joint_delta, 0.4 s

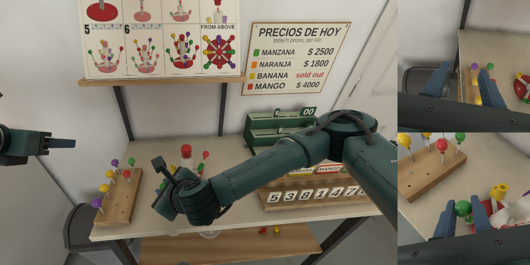R joints 87 18 -108 123 -156 68 64, 418 68 101, 65 43 -63, 73 -59 35, 24. L joints 75 87 -65 130 -113 56 39, 470 315 236, 75 -16 -64, -20 -98 1, 46. Torso joints 372. Base. Head -5 35. Camera 117 -7 497, 81 -7 -58, -8 -100 0

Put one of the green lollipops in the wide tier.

R491495489493483504498496 B500500500
